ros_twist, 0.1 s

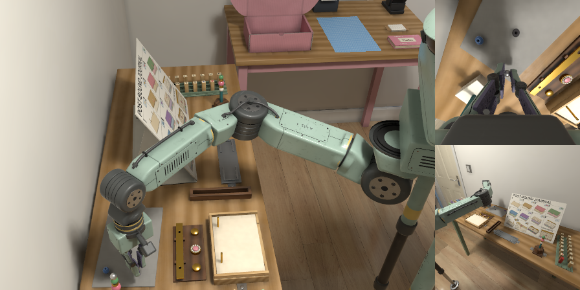R 757 290 854, 0 0 -100, -57 -82 0, 11. Base. Camera 397 853 1760, 21 -73 -65, -96 -27 0

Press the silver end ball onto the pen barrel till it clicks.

twist: {linear: {x: -0.021, y: -0.201, z: 0.137}, angular: {x: 0.00, y: 0.00, z: 0.00}}
gripper: {position: 0.000}
cmd_vel: {linear: {x: 0.000, y: 0.000}, angular: {z: 0.00}}
